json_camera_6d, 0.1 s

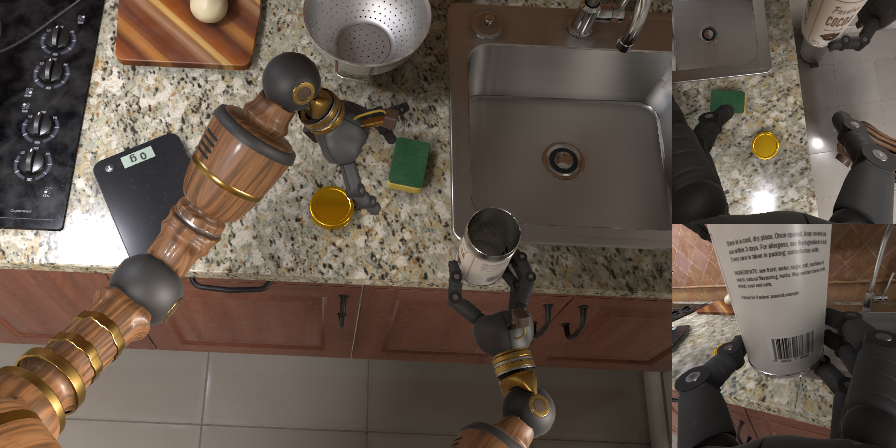R 230 63 1290, -22 -90 38, 98 -19 11, 70, tips 0 -44 145, 23 43 147, 0 44 147, -23 19 143. L 67 -81 1239, 54 45 72, -23 89 -39, 102, tips 0 61 145, 23 -102 129, 0 -59 147, -23 -102 129. Camera 1379, 2 -39 -92
{"right": {"position": [0.230, 0.063, 1.290], "rotation": [0.024, -0.391, -0.920, 0.975, -0.193, 0.107], "gripper": 0.070, "thumb": [0.000, -0.044, 0.145], "index": [0.023, 0.043, 0.147], "middle": [0.000, 0.044, 0.147], "ring": [-0.023, 0.019, 0.143]}, "left": {"position": [0.067, -0.081, 1.239], "rotation": [0.813, -0.044, -0.581, -0.227, 0.894, -0.386], "gripper": 0.102, "thumb": [0.000, 0.061, 0.145], "index": [0.023, -0.102, 0.129], "middle": [0.000, -0.059, 0.147], "ring": [-0.023, -0.102, 0.129]}}

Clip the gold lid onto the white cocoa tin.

{"right": {"position": [0.229, 0.064, 1.289], "rotation": [0.023, -0.390, -0.920, 0.975, -0.193, 0.107], "gripper": 0.055, "thumb": [0.000, -0.011, 0.137], "index": [0.023, 0.017, 0.142], "middle": [0.000, 0.016, 0.143], "ring": [-0.023, 0.019, 0.143]}, "left": {"position": [0.031, -0.084, 1.289], "rotation": [0.831, -0.057, -0.554, -0.202, 0.896, -0.395], "gripper": 0.103, "thumb": [0.000, 0.061, 0.145], "index": [0.023, -0.102, 0.130], "middle": [0.000, -0.059, 0.147], "ring": [-0.023, -0.102, 0.130]}}
